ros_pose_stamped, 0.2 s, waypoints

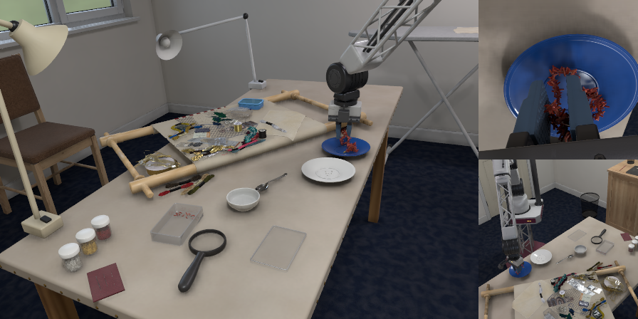R 919 148 49, 0 0 -100, -60 -80 0, 19. Camera -68 787 540, 86 -25 -44, -31 -95 -7
pose: {position: {x: 0.9187, y: 0.1476, z: 0.0489}, orientation: {x: 0.948, y: -0.319, z: 0.001, w: 0.000}}
gripper: {position: 0.0190}

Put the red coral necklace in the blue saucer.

pose: {position: {x: 0.9201, y: 0.1458, z: 0.0379}, orientation: {x: 0.948, y: -0.319, z: 0.001, w: 0.000}}
gripper: {position: 0.0000}
